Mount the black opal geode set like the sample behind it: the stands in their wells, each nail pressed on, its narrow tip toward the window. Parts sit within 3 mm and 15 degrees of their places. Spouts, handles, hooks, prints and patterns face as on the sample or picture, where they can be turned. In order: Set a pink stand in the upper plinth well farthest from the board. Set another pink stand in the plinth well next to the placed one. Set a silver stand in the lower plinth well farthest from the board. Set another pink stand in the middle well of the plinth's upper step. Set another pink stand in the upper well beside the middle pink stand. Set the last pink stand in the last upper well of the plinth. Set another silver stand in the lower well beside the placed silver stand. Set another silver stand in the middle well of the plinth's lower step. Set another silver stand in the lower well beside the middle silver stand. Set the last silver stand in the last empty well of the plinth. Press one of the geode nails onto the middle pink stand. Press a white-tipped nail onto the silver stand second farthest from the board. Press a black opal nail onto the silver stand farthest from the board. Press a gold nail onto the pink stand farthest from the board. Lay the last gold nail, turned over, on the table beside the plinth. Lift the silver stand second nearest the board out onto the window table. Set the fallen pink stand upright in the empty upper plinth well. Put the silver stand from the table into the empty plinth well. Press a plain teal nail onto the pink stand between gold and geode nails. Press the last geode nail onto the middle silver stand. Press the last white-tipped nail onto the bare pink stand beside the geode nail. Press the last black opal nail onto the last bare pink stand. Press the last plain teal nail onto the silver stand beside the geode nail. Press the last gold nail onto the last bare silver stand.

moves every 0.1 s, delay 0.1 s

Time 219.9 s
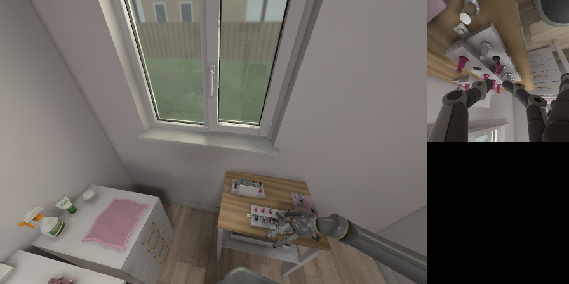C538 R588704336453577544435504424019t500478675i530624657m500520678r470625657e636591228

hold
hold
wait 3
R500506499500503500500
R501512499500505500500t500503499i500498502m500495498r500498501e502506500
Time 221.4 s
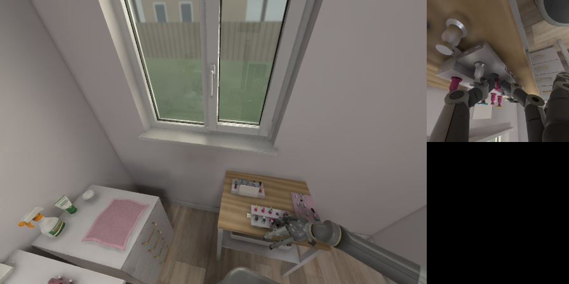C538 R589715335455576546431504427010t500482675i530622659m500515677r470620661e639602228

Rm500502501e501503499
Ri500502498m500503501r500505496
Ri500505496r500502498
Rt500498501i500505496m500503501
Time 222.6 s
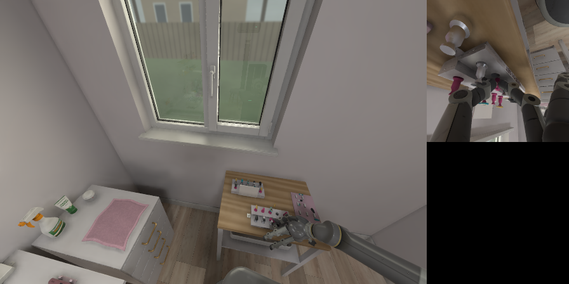C538 R589715336456576547431505428002t500485677i530621660m500510679r470622659e639602227

Rt500508496i500498501m500490495r500497502
Rt500509496i500494505m500489495r500493506
Ri500493506r500492507
Ri500494504r500494505
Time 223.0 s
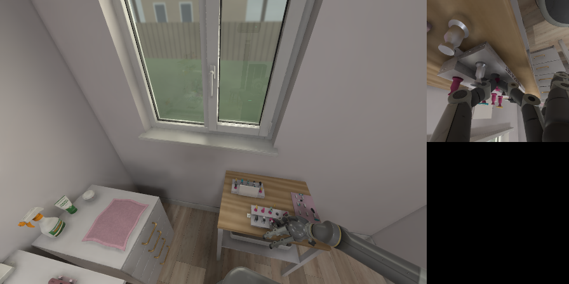C538 R589715336456576547431505428000t500486676i530614666m500508677r470615665e639602227

Ri500495504r500495504
Ri500495503r500496503
Ri500494504
hold
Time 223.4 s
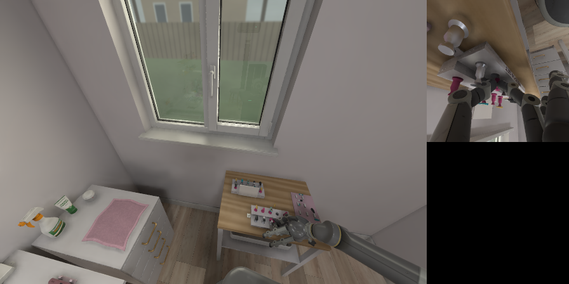C538 R589715336456576547431504428000t500486676i530608670m500508677r470610669e639602227

Ri500495503r500498501
R499502499
R499500499
R499498499i500499501r500497501
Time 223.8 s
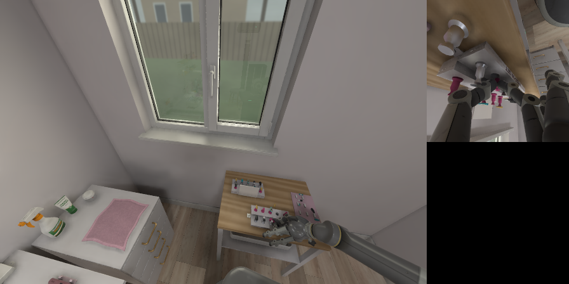C538 R589715335455577547431504428000t500486676i530603673m500508677r470607671e639602227

R499496500t500508497i500498501r500496502
R500493500t500504499i500501499m500495498
R500491501i500505497r500497501
R500489500t500503499i500504497m500495498r500498500
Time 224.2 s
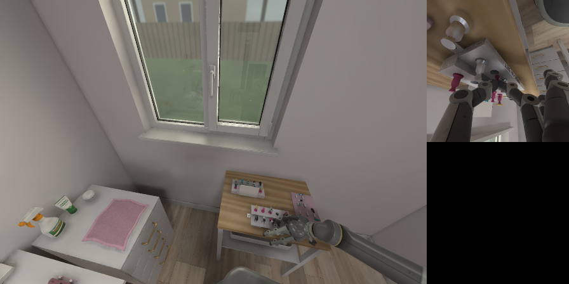C538 R589712335455577546431504427000t500489675i530604673m500507677r470603672e639600226

R500487500m500493497r500498501
R500488500t500505498i500502499m500492497r500498501
R500491500t500506498i500497501m500490496r500497502
R500494500i500496502r500495502
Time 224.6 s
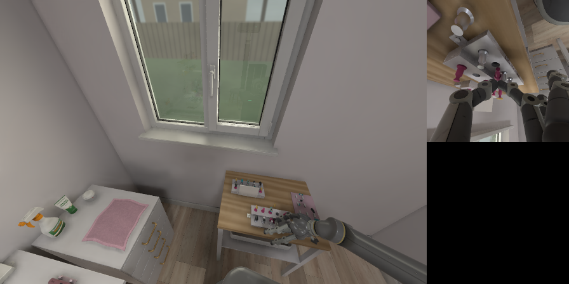C538 R589707335455577546431504428000t500489675i530605672m500507677r470600674e638598224

R500496500i500498501r500495502
Rt500502500i500495503m500497499r500495502
Rt500501499i500498500m500498499r500504498
Rt500501499i500502498r500509496
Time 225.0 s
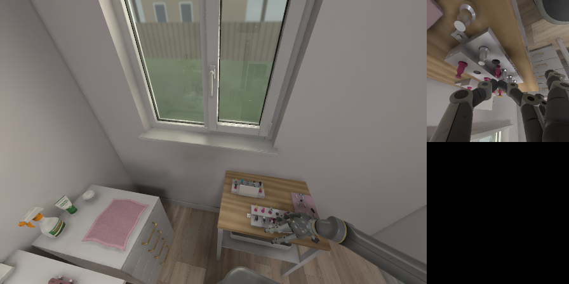C538 R589706335455577546431504427000t500488676i530601674m500508678r470596675e637597224

Ri500506496r500511495
Ri500507496r500509495
R502502498499499501500t500499500i500508495m500501500r500509495
R503505496497498503500t500493500i500513491m500507500r500514490
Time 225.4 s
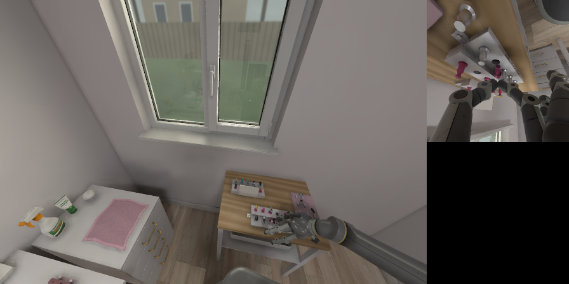C538 R589707335455577545432503427000t500488675i530607669m500508678r470608669e638598224

R502509497t500490500i500514490m500512500r500515489
R501512500i500512491r500512491
R500514500i500508494m500507501r500507494
R500515500t500498501i500505496m500502501
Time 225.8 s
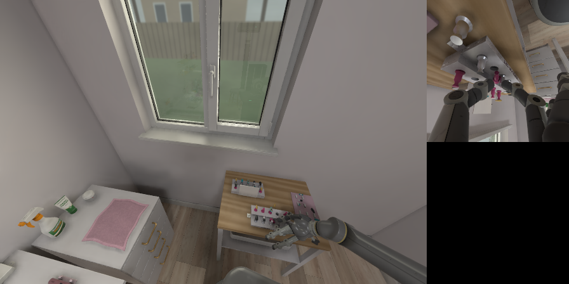C538 R590712334452576543433500426017t500479675i530622659m500519678r470623658e639603224

R500512500r500502498
R500508500
R500504500
R499503499
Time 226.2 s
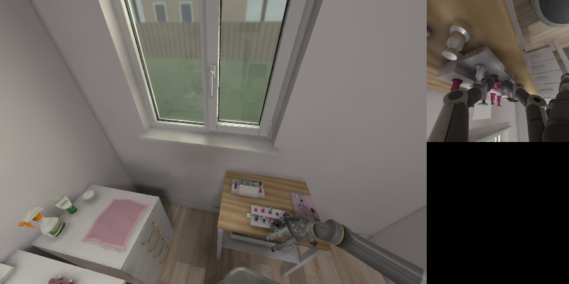C538 R590715335453576544433500426018t500479676i530625657m500520678r470623659e640605226

R498503498
R497503497
R497503496
R496503496
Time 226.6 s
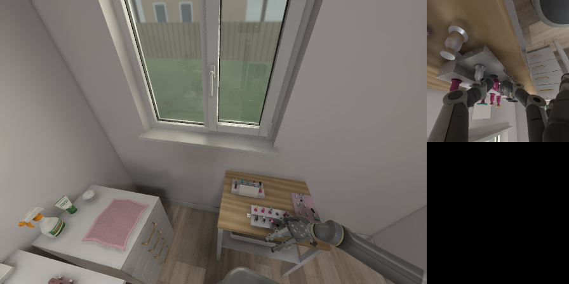C538 R589715334453576544432501426019t500477676i530625657m500520678r470623659e639604225

R496503496t500501499
R496503496t500502499
R497502497
R499500499t500503499
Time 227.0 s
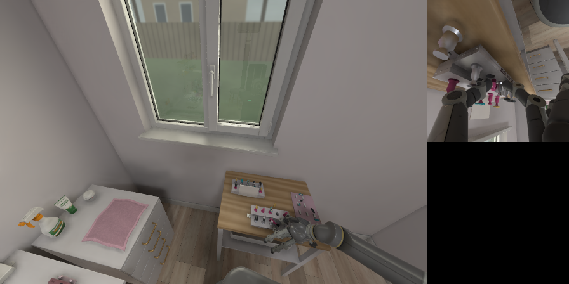C538 R588715333453576544432501426020t500476676i530625657m500520678r470623659e639604224

R499496501t500503499
R498493503t500503499
R498494502t500501500
hold
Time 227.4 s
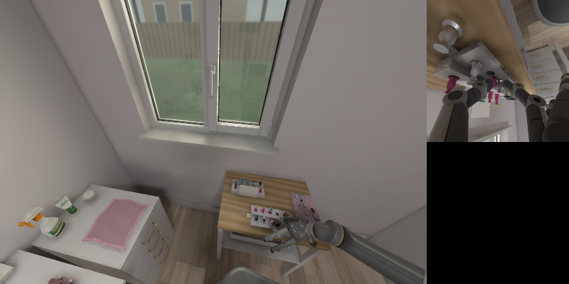C538 R588713333453577543432500426017t500479675i530625657m500520678r470623659e639602225

Rt500499501
hold
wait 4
R500500502500502500500t500502499m500496499r500502498
R501499504500504500500t500505498i500496504m500492497r500499500
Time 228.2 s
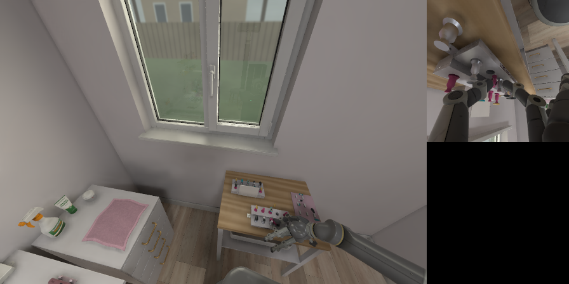C538 R588713334453577544432500427018t500478676i530625657m500519678r470623659e639602225

R500500505500503500500t500502499i500499500m500497499r500502498
R500502504500503500500t500504499i500497502m500495498r500501499
R501504502t500500501i500502498m500502502r500505495
R500506500t500501500i500501499m500499500r500504496
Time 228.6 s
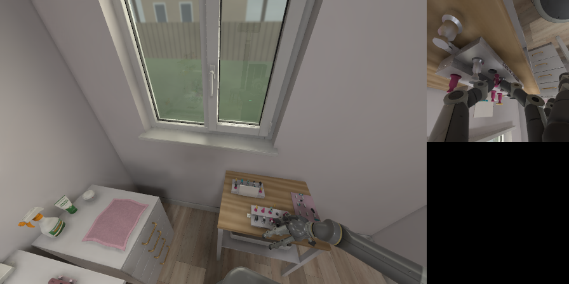C538 R588714335455577546428500430009t500482675i530622659m500514677r470620661e639601227

R500507500t500503499i500497503m500494498r500501499
R500505500t500500501i500501499m500502501r500505496
R500503499t500499501
R500504499m500505502r500505496
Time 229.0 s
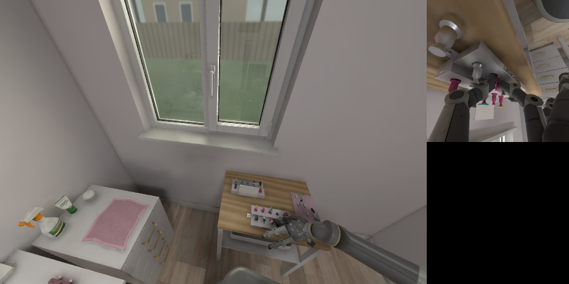C538 R588715336455576546429500430009t500482675i530623658m500514678r470621660e639602228

Rt500498501r500504496
hold
Rt500497502m500501500
Rr500501499
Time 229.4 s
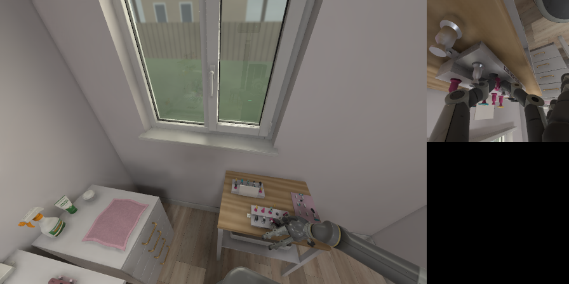C538 R588715336455576547429501430010t500483675i530624657m500516678r470624657e639602228

hold
R499503499501499502500t500496502
R500502498504498505500
R500502498507497507500t500496502e500551465
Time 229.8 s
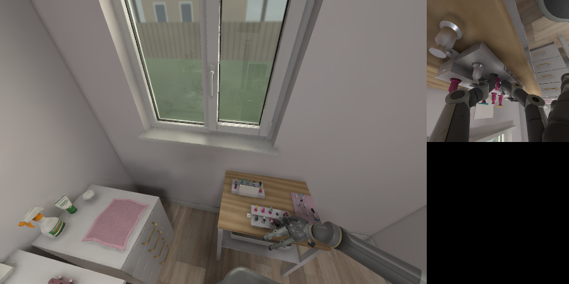C538 R588715335451572549430501429012t500481676i530624657m500517678r470625657e640608223

R501503499509497508500e496562460
R501503500507498506500t500497501
R500502500505498504500e492544478
R498502501504498504500e487556475
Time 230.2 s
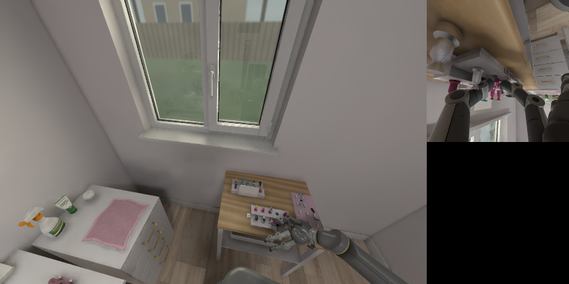C538 R589715335444563554432503426014t500480677i530624657m500517678r470625657e637629209

R498502500504499504500e480566474
R501503500503500503500t500499500e477562478
R502503500501500501500e484539488
R502503501t500500499e494516498
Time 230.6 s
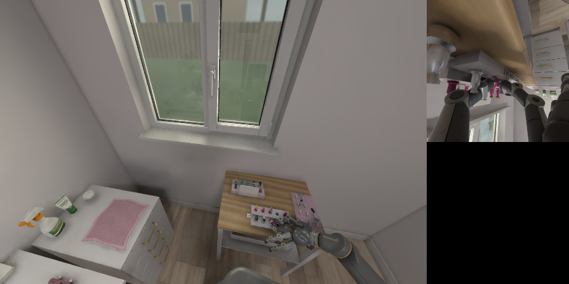C538 R588716335441558556433504426014t500479676i530624657m500517678r470625657e629653200

R501503501t500501500
R501503500
hold
Rm500499500
Rt500506500m500495500
hold
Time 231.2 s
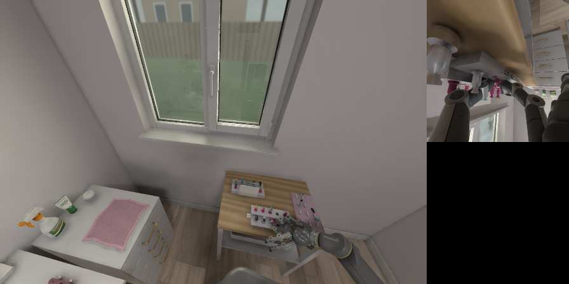C538 R589716335441558556433504426012t500481677i530624657m500516679r470625657e629654200

R501502501500500499500m500495500
Rt500507499m500493499
R501501501500500499500t500507499m500493499
Rt500504499m500492499
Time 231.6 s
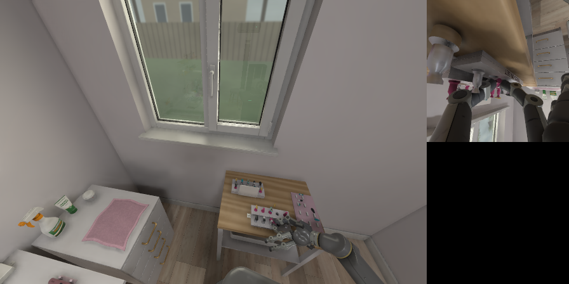C538 R589716335442558556433505426005t500487676i530624657m500515680r470625657e629654200

Ri500499501m500494497r500499501
Rt500502499i500496504m500493497r500494505
R501502501500501499500t500504498i500494505m500491496r500493506
R501501500498502497500t500504499i500493506r500492506
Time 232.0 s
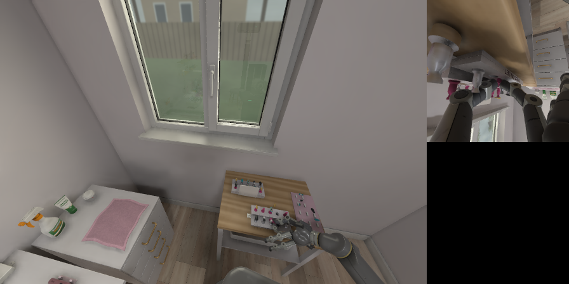C538 R588716335442559557433505426003t500488676i530620661m500515679r470620661e629654200

R501501499496503495500t500503499i500492506r500493506
R501501498494505494500i500493505r500493505
R500500497493507493500t500503499i500494504
R500500497491509491500
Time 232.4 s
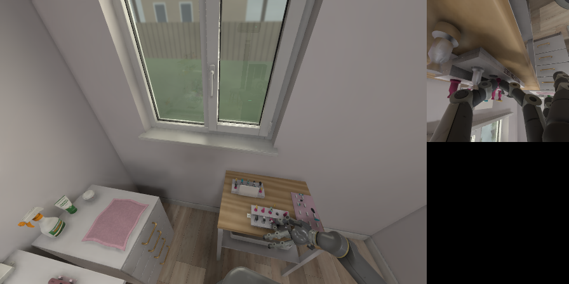C538 R589715335451567556428505431001t500488676i530613666m500512678r470612667e632644201

R500500496489510490500e513460517
R499500496488510490500
R499501496488511491500i500499501m500495499r500499501
R499501496489511493500
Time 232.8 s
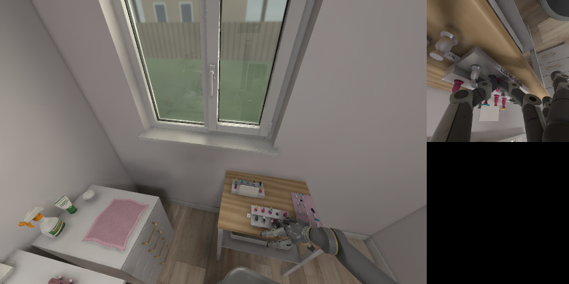C538 R589715333470581550419505442000t500487676i530612667m500510678r470611667e638629209

R499501495491511495500
R500502495495510497500
R500502495498509499500
R500502495499507500500
